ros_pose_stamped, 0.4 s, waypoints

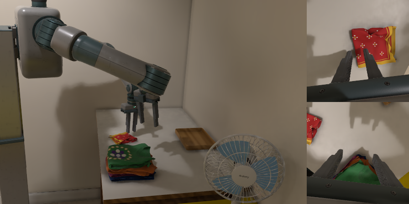R 519 -214 972, 13 -4 -99, 42 -90 9, 80. L 523 24 829, -4 0 -100, -99 -15 4, 31. Base. Camera -101 -1444 1539, 44 84 -32, 89 -44 5
right_pose: {position: {x: 0.5189, y: -0.2140, z: 0.9722}, orientation: {x: 0.973, y: 0.220, z: 0.062, w: 0.032}}
right_gripper: {position: 0.0798}
left_pose: {position: {x: 0.5232, y: 0.0241, z: 0.8294}, orientation: {x: 0.757, y: -0.653, z: -0.012, w: 0.014}}
left_gripper: {position: 0.0307}
base: {forward: 0.0000, left: 0.0000, turn_left: 0.000}

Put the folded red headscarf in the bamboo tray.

right_pose: {position: {x: 0.5188, y: -0.2138, z: 0.9723}, orientation: {x: 0.973, y: 0.219, z: 0.062, w: 0.033}}
left_pose: {position: {x: 0.5235, y: 0.0233, z: 0.7942}, orientation: {x: 0.757, y: -0.653, z: -0.015, w: 0.018}}
base: {forward: -0.0001, left: 0.0000, turn_left: 0.000}
